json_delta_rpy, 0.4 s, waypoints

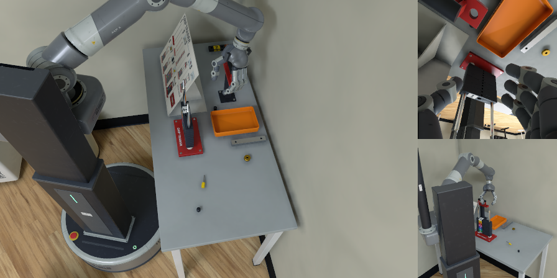R 370 -507 983, -32 25 -92, -60 -80 -1, 72, tips 0 -55 176, 30 39 178, 0 40 178, -30 38 178. Base. Camera -561 -576 1981, 54 7 -84, 17 -99 3

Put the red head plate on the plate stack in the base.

{"arm": {"position": {"x": 53.4, "y": -2.1, "z": 22.5}, "rotation": {"roll": -4.3, "pitch": -5.7, "yaw": 17.8}, "grip": 0.28, "thumb": {"thumb_x": 0.0, "thumb_y": 18.1, "thumb_z": 0.0}, "index": {"index_x": 0.0, "index_y": -12.1, "index_z": 0.0}, "middle": {"middle_x": 0.0, "middle_y": -12.1, "middle_z": 0.0}, "ring": {"ring_x": 0.0, "ring_y": -12.1, "ring_z": 0.0}}}
